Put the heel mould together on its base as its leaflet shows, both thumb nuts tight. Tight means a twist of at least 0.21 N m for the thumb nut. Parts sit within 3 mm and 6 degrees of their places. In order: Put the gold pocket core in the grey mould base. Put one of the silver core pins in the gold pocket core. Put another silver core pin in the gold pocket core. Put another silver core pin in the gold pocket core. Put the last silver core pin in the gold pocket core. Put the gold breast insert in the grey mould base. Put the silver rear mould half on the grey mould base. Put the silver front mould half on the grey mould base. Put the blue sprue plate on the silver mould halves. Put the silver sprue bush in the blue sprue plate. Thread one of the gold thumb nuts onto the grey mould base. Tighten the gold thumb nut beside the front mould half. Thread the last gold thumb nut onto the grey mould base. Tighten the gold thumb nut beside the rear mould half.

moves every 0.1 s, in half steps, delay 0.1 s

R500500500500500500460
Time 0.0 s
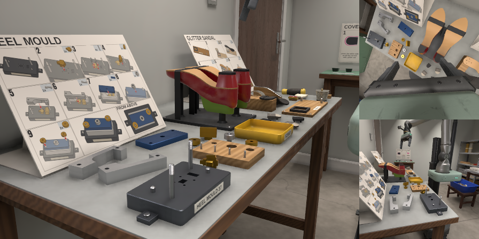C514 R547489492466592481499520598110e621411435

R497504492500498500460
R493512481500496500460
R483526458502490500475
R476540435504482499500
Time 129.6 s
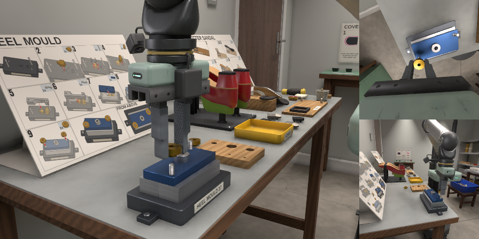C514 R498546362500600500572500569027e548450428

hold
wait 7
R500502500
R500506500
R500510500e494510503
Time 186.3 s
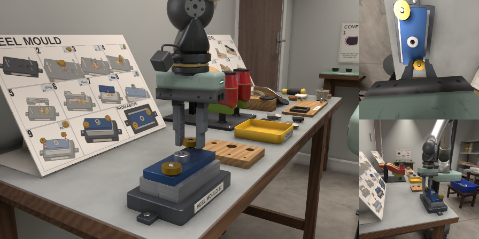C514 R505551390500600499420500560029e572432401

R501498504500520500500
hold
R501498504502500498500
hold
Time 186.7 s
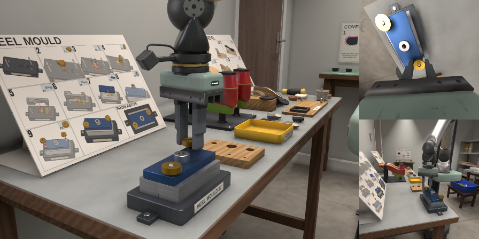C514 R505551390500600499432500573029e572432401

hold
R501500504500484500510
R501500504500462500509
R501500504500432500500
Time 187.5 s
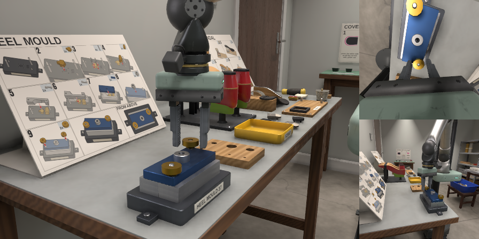C514 R505551391500600499400500503038e570431409

R502500498500392500500
R500500500500392500500
R500500502500392500500e487502536
R500500500500392500500
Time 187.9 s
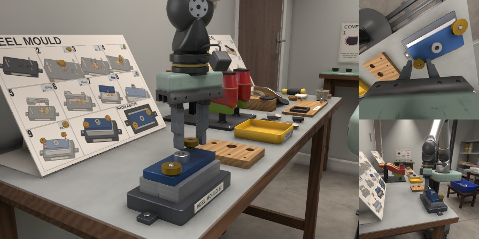C514 R505551391500600500431500428038e567432416

R500502500500394500500
R500500498500392500500
R500500500500392500500e488508538
R500500502500392500500
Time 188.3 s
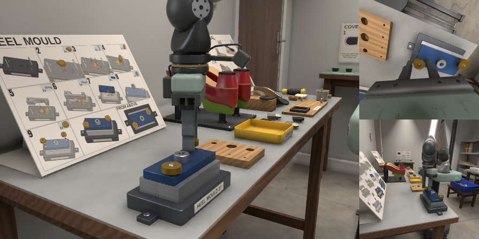C514 R505551390500600500507500400038e565433423

R500500502500392500500
R500500498500392500500
R500500500500392500500
R500500500500394500500e486514541
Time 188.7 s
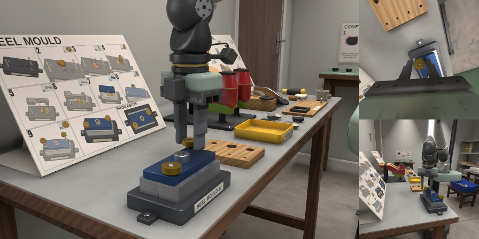C514 R505551391500600500579500438038e562435431

R502500500500394500500
R500500500500392500500
R500500500500392500500
R498500500498392500500
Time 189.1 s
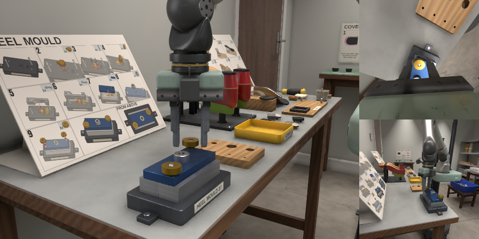C514 R505551391500600500599500516038e559438439

R500502500498400500500e486522539
R500500500500440500500
R500500500500480500500
hold
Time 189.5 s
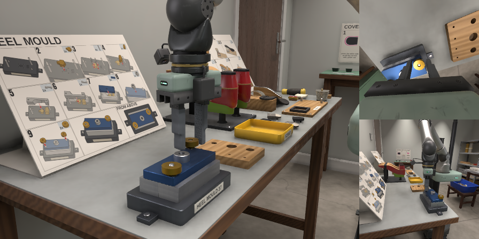C514 R505551391500600500573500568038e558441444

hold
R500500500500516500462
R500500500500536500500
R500500500500568500500
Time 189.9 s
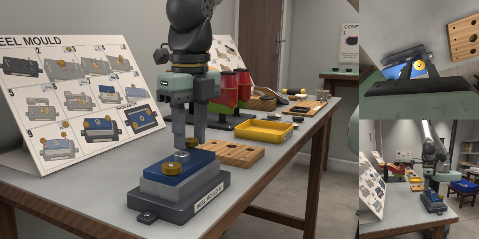C514 R505551391500600499579500562029e558440443

R500500500500594500500
R500500498500606500500e511484466
R500500498500608500500
R498500498500608500500
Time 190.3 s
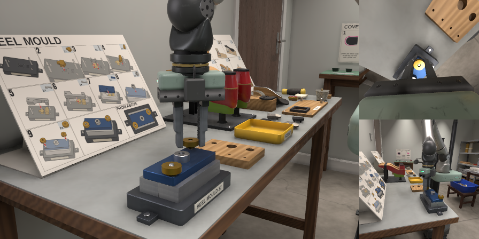C514 R505551391500600499600500495029e561436435

R498500498500608498500
R498500498500608500500
R498500500500608500500e511490468
R498500502500608500500
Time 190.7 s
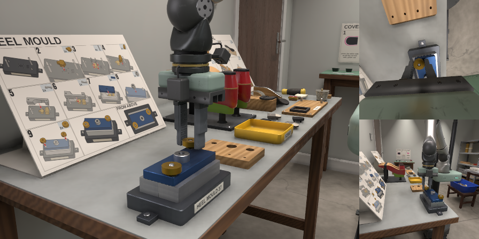C514 R505551390500600499564499423027e564434427

R498500502502608500500
R498500502502608500500
R498500502500608500500
R498500502500608500500e510496472
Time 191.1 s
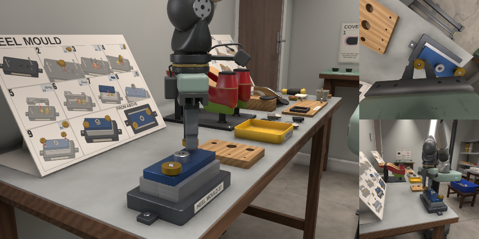C514 R505551390500600500486500401027e566432419

R498500502500608500500
R498500502500608498500
R498500502500608498500
R498500502500608500500
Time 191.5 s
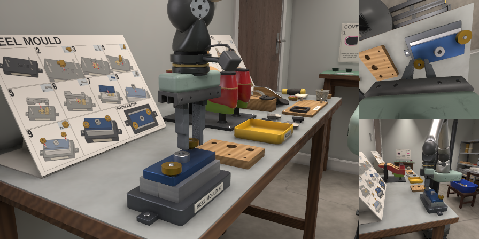C514 R505551390500600499417500444027e569431412

R498500502502608500500e510500470
R498500502502608500500
R498500502500608500500
R498500502500608500500
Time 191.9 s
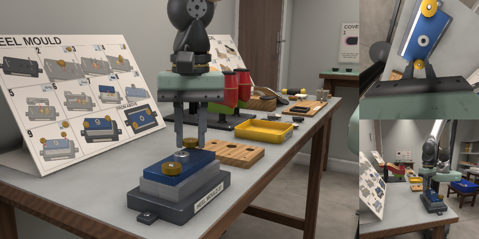C514 R505551390500600499403500523027e571432405

R498498502500600498500
R498498502500562498500
hold
hold
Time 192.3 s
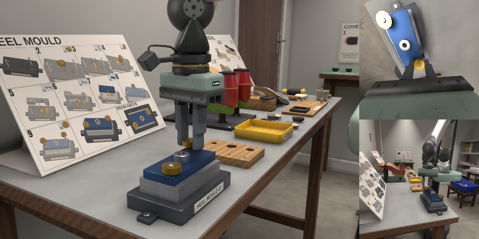C514 R505551390500600499432500573027e572432400

R498498502500500500500
hold
hold
R498500502500484500511
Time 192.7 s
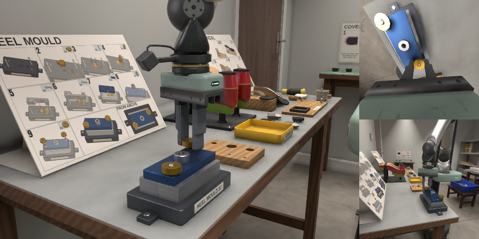C514 R505551390500600499432500574027e572432400

R498500502500462500500
R500500502502432500500e490498526
R502502500500404500500
R500502500500394500500
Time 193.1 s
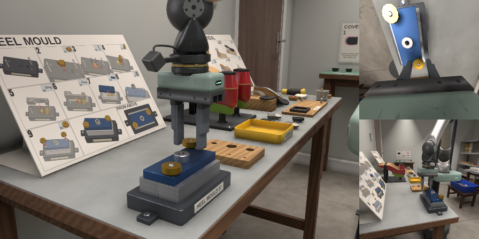C514 R505551391500600500410500543038e571432405

R500500500500392500500
R500500498500392500500
R500500500500392500500
R500500500500392500500e488502538
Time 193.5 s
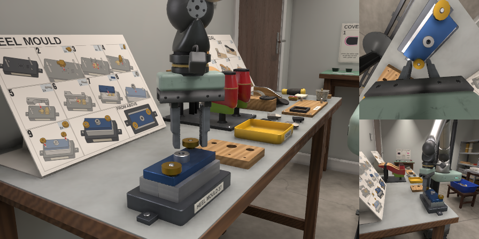C514 R505551391500600500408500462038e569432412

R500500500500392500500
R500500502500392500500
R502500500500394500500
R500500500500394500500
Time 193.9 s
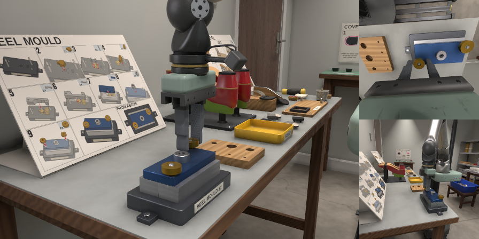C514 R505551391500600500466500406038e566432419

R500500500500392500500e486508539
R500500500500392500500
R500500500500392500500
R500500498500392500500
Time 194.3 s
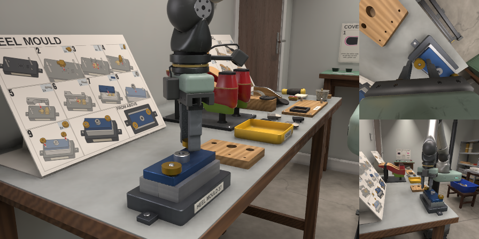C514 R505551391500600500547500412038e564434427

R500500500500394500500
R500500502500394500500e486514539
R500500500500392500500
R498500500500392500500
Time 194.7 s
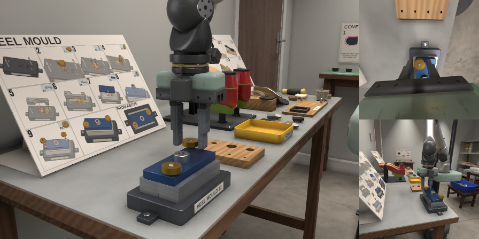C514 R505551391500600500597500475038e561437435

R500502500500392500500
R500500500500392500500e486522541
R502500500500400500500
R500500500500438500500
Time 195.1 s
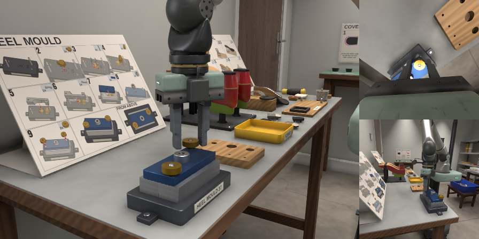C514 R505551391500600500584500554038e558441443

hold
hold
hold
R500500500498516500462
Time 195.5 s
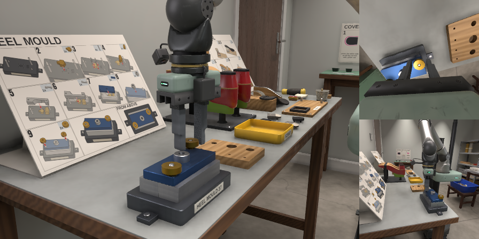C514 R505551391500600500573500568038e557442444

R500500500500536500500
R500500500500566500500
R500500500500594500500
R500500500500606500500e513482466
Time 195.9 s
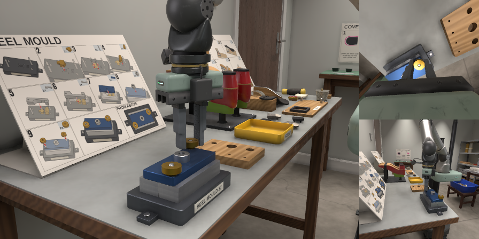C514 R505551391500600499593500536027e559439439

R500500498500608500500
R498500498500608500500
R498500498500608500500
R498500498500608498500e509490466
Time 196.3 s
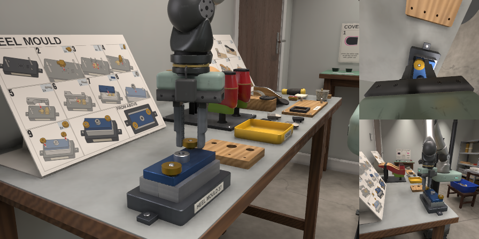C514 R506551391500600499589500455027e563435431

R498500498500608498500
R496500501500608500500
R496500501500608500500
R496500501500608500500e510496470
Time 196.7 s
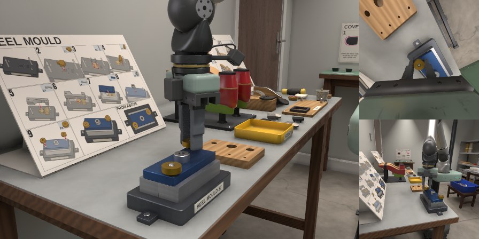C514 R506551391500600499527499404027e565433423

R496500501500608500500
R496500503500608500500
R496500503500608500500
R496500503500608500500
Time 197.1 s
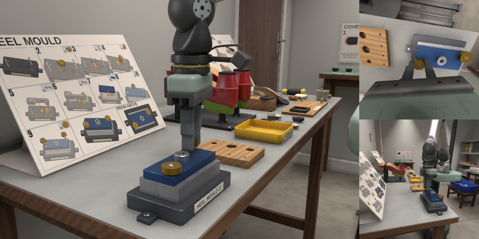C514 R506551390500600499447499415027e568432416

R496500503502608500500e508498471
R497500505502608500500
R497500505500608498500
R499498504500608498500
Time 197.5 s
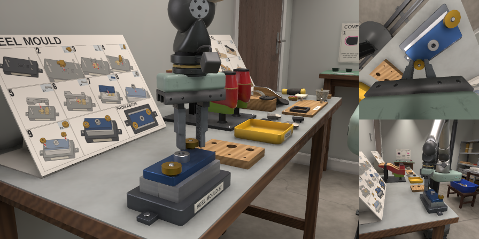C514 R505551390500600499402500482027e569431409

R499498504502608500500
R499498504502608498500
R499498504502602498500e508504472
R501498504502562500500
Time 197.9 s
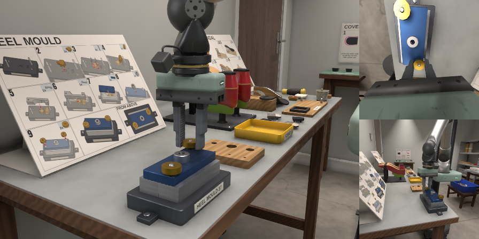C514 R505551390500600499420500560027e572432402

R501498504502520500500
hold
hold
R501500504502484500511
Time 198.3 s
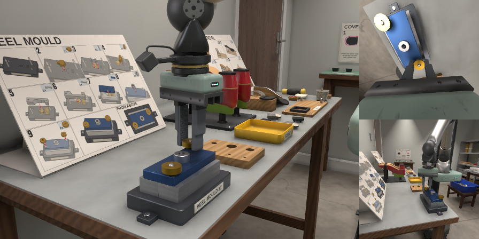C514 R505551390500600499432500574027e572432401

R501500504502464500500
R501500504502432500500
R500502500500404500500
R500502500500392500500
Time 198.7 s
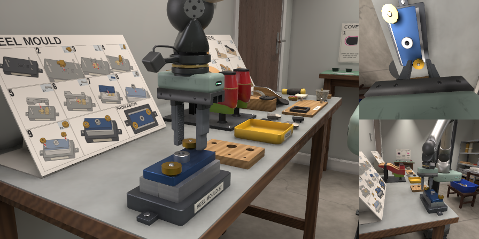C514 R505551391500600500410500543038e571432405

R500500500500392500500
R502500500500392500500e488498538
R500500500500392500500
R500500500500392500500
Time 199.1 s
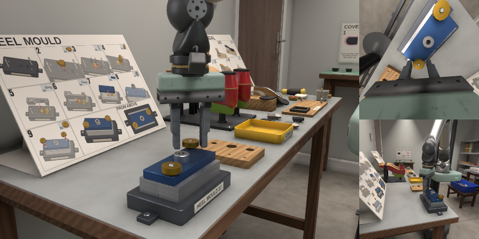C514 R505552391500600500408500462038e568432412

R500500500500392500500
R500500502500392500500
R500500500500392500500e488506538
R500500500500392500500
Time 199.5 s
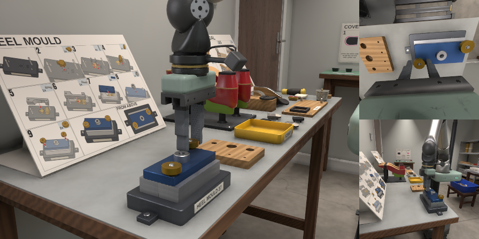C514 R505552391500600500466500406038e566432420

R500500500500394500500
R500500498500392500500
R500500500500392500500
R500500502500394500500e488510538
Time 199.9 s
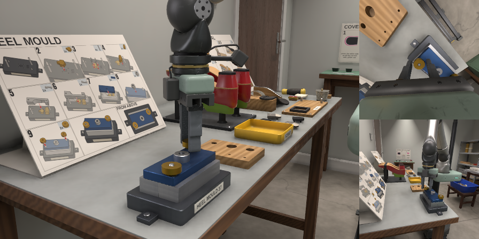C514 R505552391500600500547500412038e563434427

R500500500500392500500
R500500500500392500500
R500500500500392500500
R500500500500392500500e486518541
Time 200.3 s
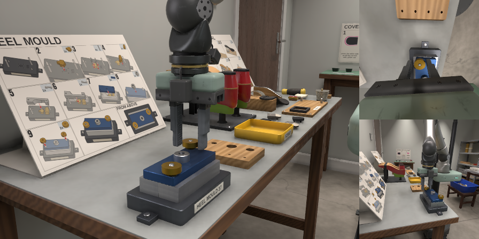C514 R505551391500600500597500475038e561437435

R500502500500392500500
R500500500500394500500
R500500500500400500500
R500500500498438500500
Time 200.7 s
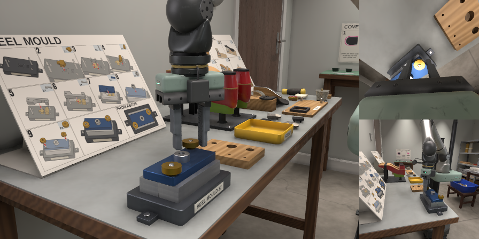C514 R505551391500600500584500554038e558441443

R500500500498480500500
hold
hold
R500500500500516500462
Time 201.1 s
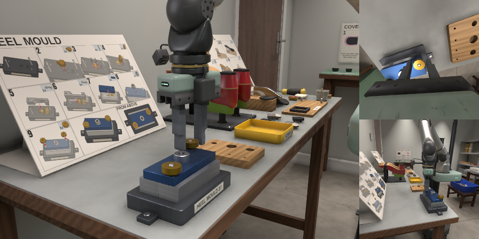C514 R505551391500600499573500568038e557442444

R500500500500536500500e503494491
R500500500500568500500
R500500500500594500500
R500500498502606500500
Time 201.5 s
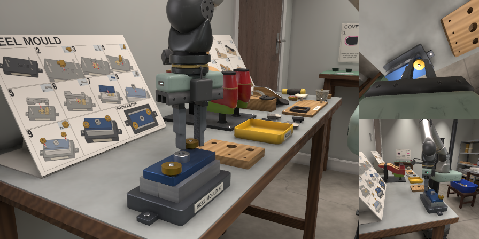C514 R505552391500600499593500536027e559439439

R500500498502608500500e511484464
R498500498500608500500
R498500498500608500500
R498500498500608500500
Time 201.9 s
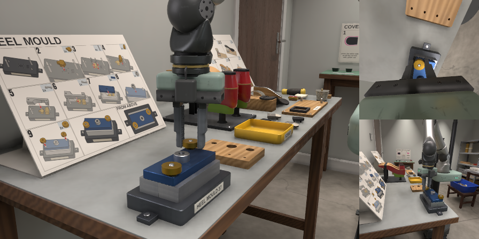C514 R506552391500600500589500455027e562435431

R498500498500608500500
R496500499500608500500
R496500501500608500500e510494470
R496500501500608500500
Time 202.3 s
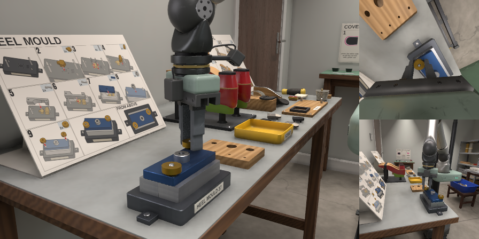C514 R506552391500600500527500404027e565433423

R496500501500608500500
R496500501500608500500
R496500503500608500500
R496500503500610500500e508498472
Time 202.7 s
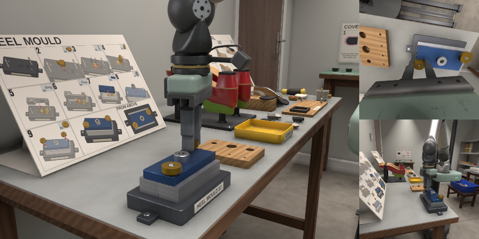C514 R506552390500600499448500415027e567432415

R496500503500610500500
R497500505500608500500
R497500505502606500500
R499500504502608500500
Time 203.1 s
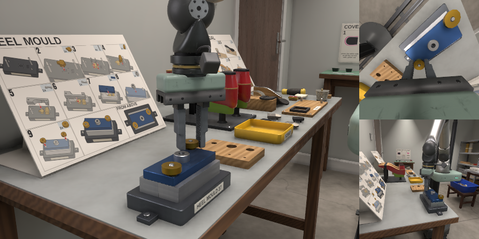C514 R505552390500600499402500482027e569432408

R499500504502608500500
R499500504502608498500e508504472
R499500504500600498500
R501498504500562500500
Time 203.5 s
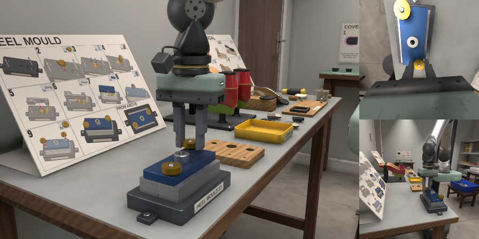C514 R505552390500600499420500560027e571432402

R501498504502522500500
hold
hold
R501500504500484500511
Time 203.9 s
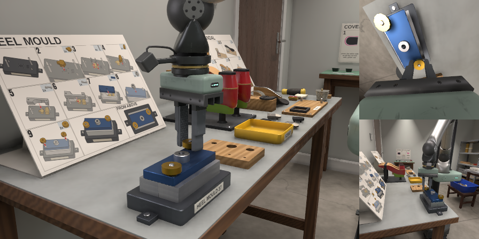C514 R505552390500600499432500574027e572432401

R501500504500462500500
R501500504502430500500
R502502500502404500500
R500502500500392500500
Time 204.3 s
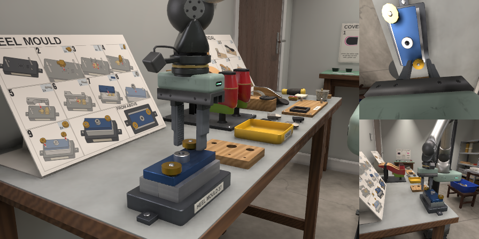C514 R505552391500600500409500542038e571432405

R500500502500390500500
R500500500500392500500e488500538
R500500500500392500500
R500500500500390500500
